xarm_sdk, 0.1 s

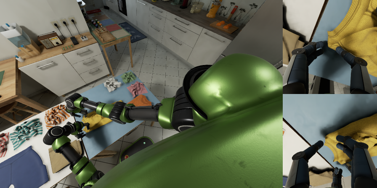R 594 216 863, -8 0 -100, -42 -91 3, 33, tips 0 -26 146, 12 24 147, -12 24 147. L 455 235 860, 0 -1 -100, 41 -91 1, 31, tips 0 25 146, 12 -23 147, -12 -24 147. Base. Camera 90 -38 1637, 43 -31 -85, -58 -82 0
right.set_servo_cartesian([594.0, 215.7, 862.9, 178.1, 4.4, -25.0])
right.set_gripper_position(222)
right.move_thumb(0.0, -25.6, 145.7)
right.move_index(11.5, 24.4, 146.8)
right.move_middle(-11.5, 24.5, 147.0)
left.set_servo_cartesian([454.7, 234.9, 860.5, 179.5, 0.4, 24.5])
left.set_gripper_position(209)
left.move_thumb(0.0, 24.6, 145.7)
left.move_index(11.5, -23.5, 146.7)
left.move_middle(-11.5, -23.5, 146.8)
base.move(0.0, 0.0, 0.0)

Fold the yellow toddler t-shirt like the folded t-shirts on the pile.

right.set_servo_cartesian([593.8, 216.5, 848.8, 178.2, 4.3, -25.0])
right.set_gripper_position(219)
right.move_thumb(0.0, -24.8, 145.7)
right.move_index(11.5, 24.5, 146.8)
right.move_middle(-11.5, 23.8, 146.9)
left.set_servo_cartesian([454.2, 235.5, 848.6, 179.5, 0.3, 24.4])
left.set_gripper_position(210)
left.move_thumb(0.0, 24.0, 145.6)
left.move_index(11.5, -23.6, 146.6)
left.move_middle(-11.5, -22.8, 146.7)
base.move(0.0, 0.1, 0.0)
